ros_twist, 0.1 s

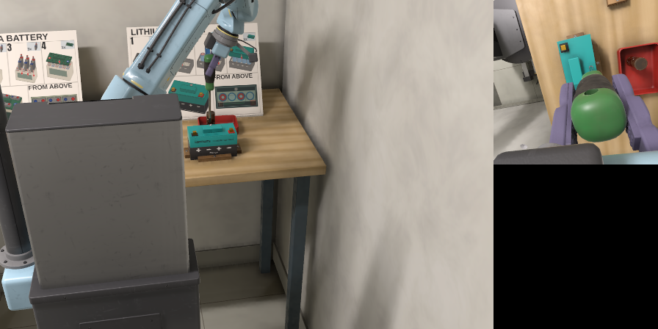R 465 -257 249, 0 43 -90, 100 -1 0, 32. Camera -1031 -73 835, 85 -16 -50, -18 -98 1

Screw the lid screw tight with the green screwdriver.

twist: {linear: {x: 0.000, y: 0.000, z: 0.000}, angular: {x: -0.03, y: -0.01, z: 0.04}}
gripper: {position: 0.018}
